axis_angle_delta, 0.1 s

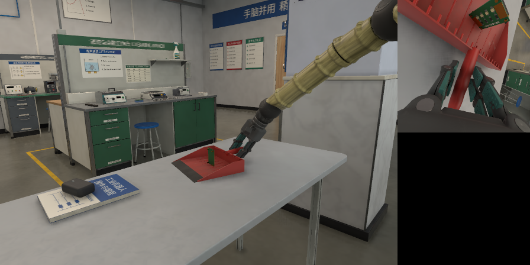R 896 -648 44, 53 19 -82, 84 -13 52, 34. Camera 223 214 375, 71 -67 -22, -69 -73 -3

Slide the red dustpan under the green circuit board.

position: -0.8 0.1 0.0; rotation: -0.42 0.31 0.85 0.9; gripper: 3.3
